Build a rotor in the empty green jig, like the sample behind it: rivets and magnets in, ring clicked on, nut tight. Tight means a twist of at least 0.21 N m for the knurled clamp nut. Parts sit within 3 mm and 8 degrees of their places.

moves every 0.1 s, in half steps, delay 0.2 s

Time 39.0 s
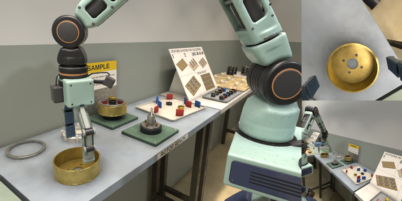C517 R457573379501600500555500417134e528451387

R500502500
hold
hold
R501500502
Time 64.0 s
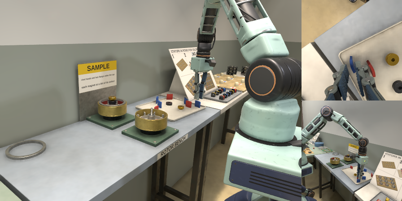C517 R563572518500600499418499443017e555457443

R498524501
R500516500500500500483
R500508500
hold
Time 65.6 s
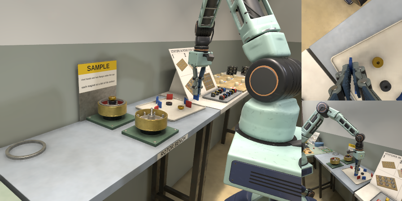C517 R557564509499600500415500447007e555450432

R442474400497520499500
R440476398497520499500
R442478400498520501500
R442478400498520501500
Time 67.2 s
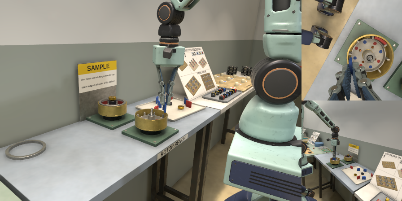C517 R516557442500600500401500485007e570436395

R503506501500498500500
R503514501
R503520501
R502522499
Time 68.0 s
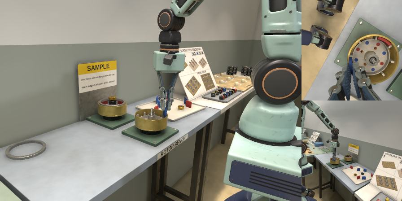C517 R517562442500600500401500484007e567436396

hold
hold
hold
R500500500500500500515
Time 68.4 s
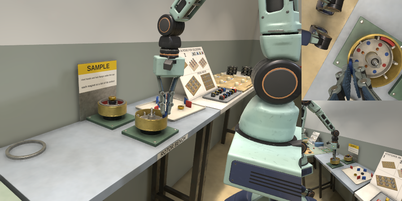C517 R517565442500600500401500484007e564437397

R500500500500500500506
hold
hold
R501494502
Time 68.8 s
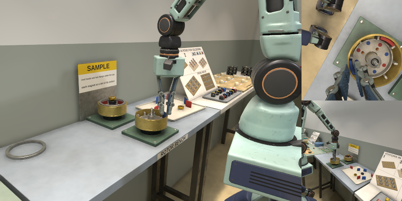C517 R517565442500600500401500484017e565437397

R501480504
R509474525500498500504
R521476558
R532486589
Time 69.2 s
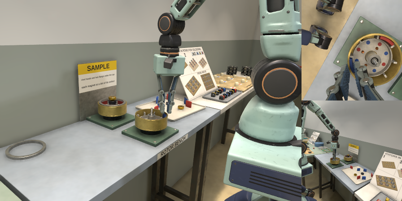C517 R517563442500600500401500484013e566436397

R539498611500498500500
R541506617502496499500
R541510621502496499500
R542510623502496499500
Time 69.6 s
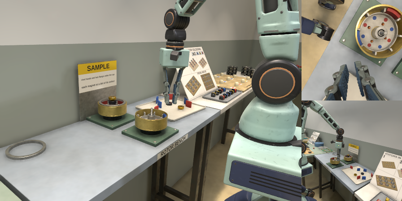C517 R524560460499600499402499483017e563437401

R542510619
R543510620503496501500
R542510623503496501500
R542510619502496499500
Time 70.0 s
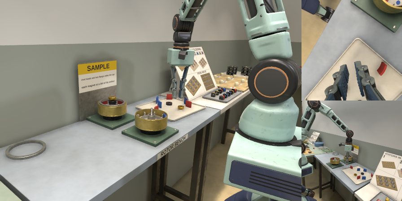C517 R533562486500600499402500480017e553443416

R541512617
R539518615503498501500
R536526603503498501500e495558577
R525532575503498501500
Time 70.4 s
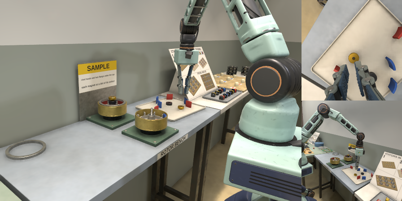C517 R544564512500600499403500477017e550454435

R511534538
R502524511
R501512502
hold
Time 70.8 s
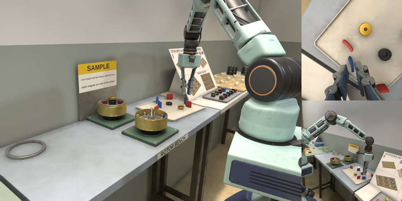C517 R550571528499600499403499476017e549464449

hold
hold
R497510499500498500500
R496520498
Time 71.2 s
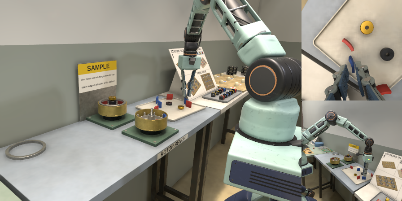C517 R550572528499600500403499476017e549465449

R499522498
R500514500500500500483
R500508500
hold
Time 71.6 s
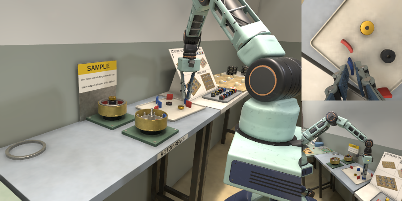C517 R549575528499600500403499475017e549466450

R499502498
hold
hold
hold
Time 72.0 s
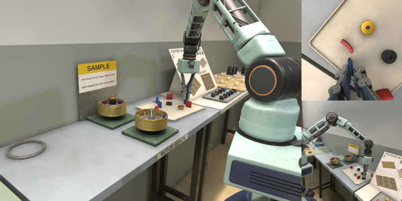C517 R549576528499600500403499475007e549466450

R500502500
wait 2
R500486500
R499468498
R496442493
R488424482
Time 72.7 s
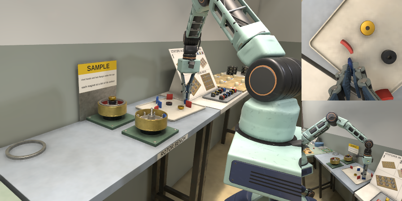C517 R549576528499600499403499475007e549466450

R471426452
R453440421500502500500
R444458403499504498500
R436470394497504499500
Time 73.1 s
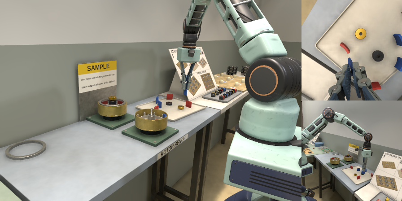C517 R546561523499600500403499475007e550458441

R433482391497504499500
R436488391497504499500
R434490388497504499500
R433490391498504501500
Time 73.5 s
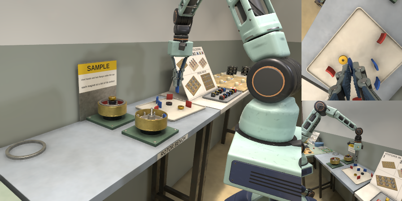C517 R532554501500600501402500478007e550447423

R434490388498504501500
R435490390498504501500
R433490391497504499500
R434490392497504499500
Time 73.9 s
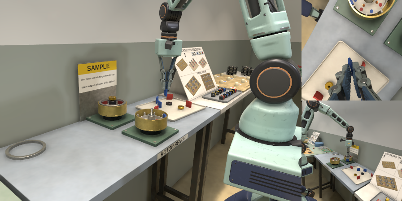C517 R517552477500600501402500481007e554441408

R433492391
R438498395498502501500
R445508409
R457520427498502501500
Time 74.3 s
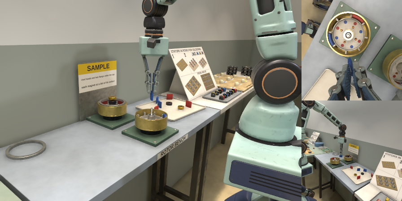C517 R502550454500600500401500484007e557438399

R477528460
R490530485
R499518498
R501506502500500500500
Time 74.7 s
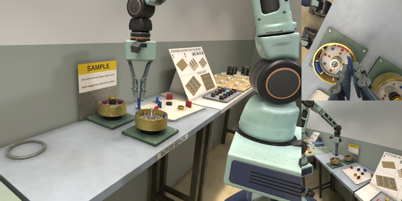C517 R493554438500600500401500485007e555438396

hold
R500500500
R500502500
R500508500
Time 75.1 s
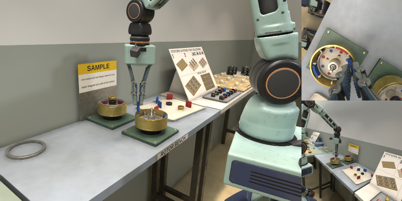C517 R492556438500600500401500485007e554439397

R502516499
R500522500
R500522500
R498524501
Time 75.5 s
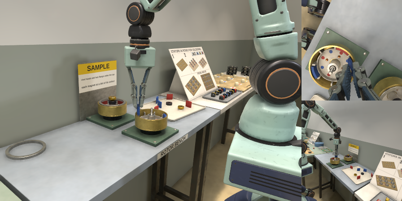C517 R493559438500600500401500485007e553439397

R498524501
R500520500
R499514498
R499506498500502500500
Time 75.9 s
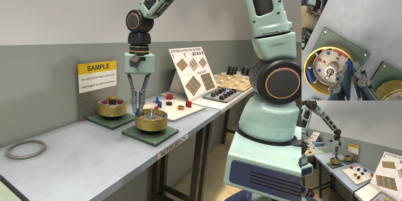C517 R492564438500600500401500485007e550440398

R500502500
R500500500
hold
R500500500500500500515
R500500500500500500506
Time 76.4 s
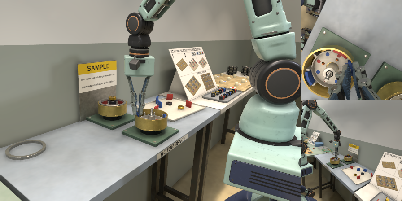C517 R492565438500600500401500486007e548441398

hold
hold
R500498500
R501488504500498500500
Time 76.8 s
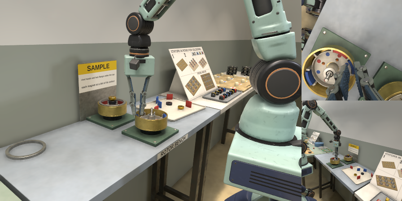C517 R492565438500600500401500486013e549441398

R503476512500498500504
R513474542500496500500
R520480575500494500500
R528492601500490500500
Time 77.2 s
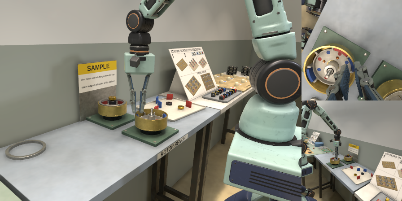C517 R493562439500600500401500485015e550440398

R533504617500488500500
R537510622500486500500
R536512625500484500500
R535512623502484499500
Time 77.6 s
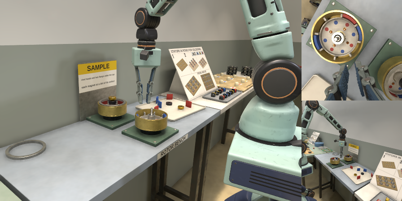C517 R499560459500600499402499478017e548442405

R534512618502484499500e473534561
R534512618503484501500
R534516621503486501500
R530524607503490501500
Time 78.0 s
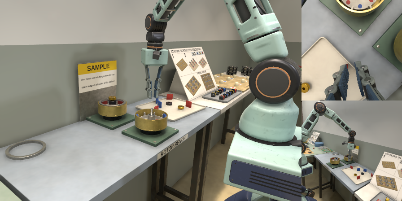C517 R507563485500600499406500467017e542449419

R525532589503492501500
R516532554
R505530523503498501500
R501518504
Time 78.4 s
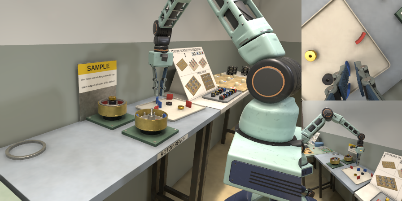C517 R515568509500600499409499459017e540458435

hold
hold
R498500501500500500500
R498500501
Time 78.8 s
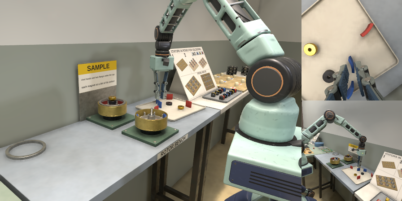C517 R516572512500600500409499458017e539461438

hold
R499502498
R500512500500498500500
R500522500
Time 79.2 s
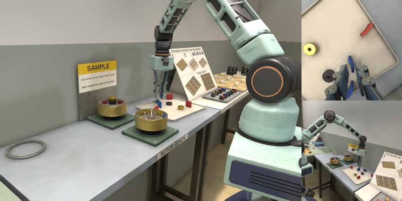C517 R515572512500600500409499458017e539461438

R500522500
R500516500500500500483
R500508500
hold
